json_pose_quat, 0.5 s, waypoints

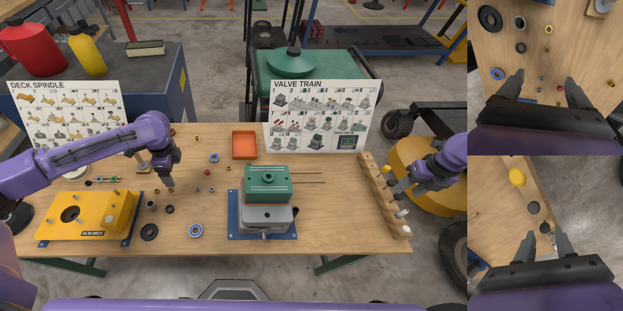R 432 -546 130, 0 0 -100, -23 -97 0, 40. L 486 211 132, -1 0 -100, 100 2 -1, 80. Base. Camera 124 1 716, 60 1 -80, 1 -100 0
{"right": {"position": [0.432, -0.546, 0.130], "rotation": [0.001, 0.993, -0.117, 0.000], "gripper": 0.040}, "left": {"position": [0.486, 0.211, 0.132], "rotation": [0.001, -0.700, -0.714, 0.003], "gripper": 0.080}, "base": [0.000, 0.000, 0.000]}

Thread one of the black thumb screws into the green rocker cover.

{"right": {"position": [0.430, -0.545, 0.093]}, "left": {"position": [0.486, 0.212, 0.131], "rotation": [0.001, -0.700, -0.714, 0.001]}}
